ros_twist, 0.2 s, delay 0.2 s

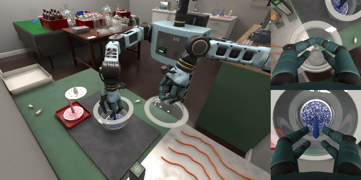R 589 4 123, 10 1 -99, -8 100 0, 27, tips 19 -22 131, 19 22 131, -19 20 131, -19 -20 131. L 458 204 250, 34 -16 -93, -44 -90 0, 0, tips 19 6 129, 19 -6 128, -19 -20 131, -19 20 131. Base. Camera 855 392 602, -60 -53 -60, -68 73 3

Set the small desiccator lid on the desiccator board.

right_twist: {linear: {x: 0.000, y: -0.091, z: 0.097}, angular: {x: 0.00, y: 0.00, z: 0.00}}
right_gripper: {position: 0.037}
right_thumb: {thumb_x: 0.000, thumb_y: -0.025, thumb_z: -0.005}
right_index: {index_x: 0.000, index_y: 0.024, index_z: 0.000}
right_middle: {middle_x: 0.000, middle_y: 0.032, middle_z: -0.002}
right_ring: {ring_x: 0.000, ring_y: -0.032, ring_z: -0.002}
left_twist: {linear: {x: 0.000, y: 0.000, z: 0.000}, angular: {x: 0.00, y: 0.00, z: 0.00}}
left_gripper: {position: 0.000}
left_thumb: {thumb_x: 0.000, thumb_y: -0.012, thumb_z: -0.005}
left_index: {index_x: 0.000, index_y: 0.018, index_z: -0.006}
left_middle: {middle_x: 0.000, middle_y: 0.024, middle_z: -0.008}
left_ring: {ring_x: 0.000, ring_y: -0.017, ring_z: -0.008}
cmd_vel: {linear: {x: 0.000, y: 0.000}, angular: {z: 0.00}}
